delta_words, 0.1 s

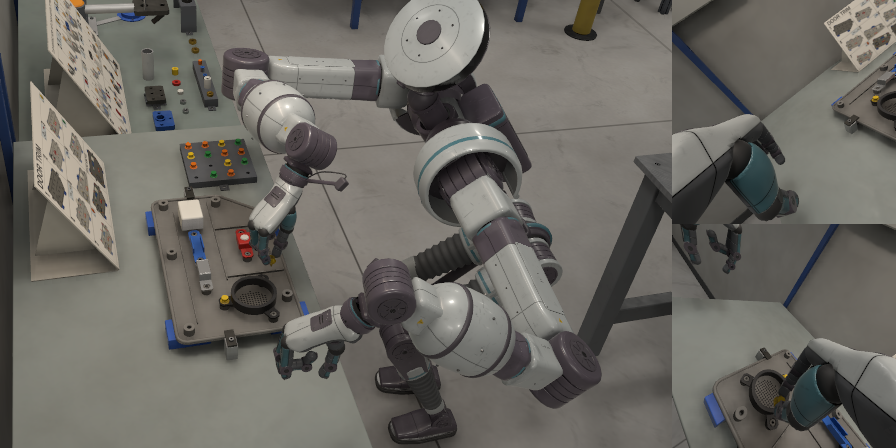R -21 1199 1326, 1 100 1, -73 2 -69, 1, tips 21 43 153, 24 73 156, 9 55 79. L 61 1154 970, -1 100 1, 99 1 12, 29, tips 22 -24 153, 22 -93 155, 9 -54 92. Base. Camera 1348, 6 64 77, 100 -10 0

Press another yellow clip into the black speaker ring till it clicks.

R right 10 down 3 near 53 tipnear 1 close 1t501508497i501491497m500500500 L right 0 tipaway 0t500500500i500500499m500500500 B500500500
